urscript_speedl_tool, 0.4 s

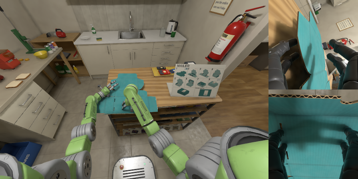R -23 664 400, -2 98 18, -100 0 -9, 126, tips 18 -71 147, 18 75 146, -18 73 147, -18 -73 147. L -186 624 612, 62 7 78, 37 -90 -21, 67, tips 18 42 147, 18 -42 146, -18 -42 147, -18 41 147. Base. Head -6 48. Camera 1549, 0 75 66, 100 0 0

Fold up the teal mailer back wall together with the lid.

speedl(in_tool([-0.095, 0.001, 0.032, -0.01, 0.14, 0.00]), a=5) # right
rq_move(0) # right
set_thumb([0.000, -0.002, 0.000]) # right
set_index([0.000, -0.002, 0.000]) # right
set_middle([0.000, 0.000, 0.000]) # right
set_ring([0.000, -0.005, -0.001]) # right
speedl(in_tool([0.001, 0.001, -0.001, 0.00, 0.00, 0.00]), a=5) # left
rq_move(119) # left
set_thumb([0.000, 0.000, 0.000]) # left
set_index([0.000, 0.000, 0.000]) # left
set_middle([0.000, 0.002, -0.002]) # left
set_ring([0.000, 0.000, 0.000]) # left
set_base([0.000, 0.000, 0.000])
set_head([0.00, 0.00])
